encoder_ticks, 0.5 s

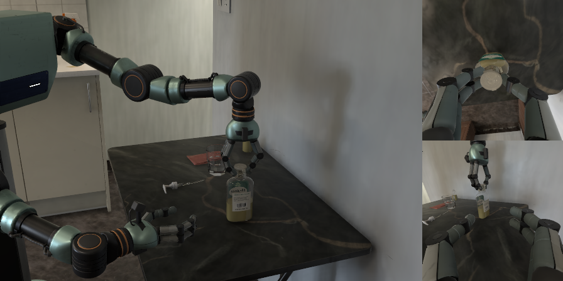R joints 27 -1 55 92 -67 -10, 642 -15 877, 38 92 -2, 92 -38 2, 61, tips 0 -40 146, 12 38 146, -12 38 146. L joints 64 0 36 0 -101 -148, 691 233 911, 0 0 -100, 85 53 0, 25, tips 0 21 145, 12 -22 146, -12 -20 146. Torso joints 682. Camera 1106 -795 1427, -41 83 -36, 90 45 1
2354,2041,2671,3094,1281,1937,61,0,-40,146,12,38,146,-12,38,146,2779,2043,2461,2046,905,366,25,0,21,145,12,-22,146,-12,-20,146,682

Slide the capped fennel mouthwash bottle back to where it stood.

2353,2041,2671,3094,1281,1937,62,0,-41,145,12,39,146,-12,38,146,2773,2044,2464,2046,909,366,10,0,-4,134,12,0,138,-12,0,138,682
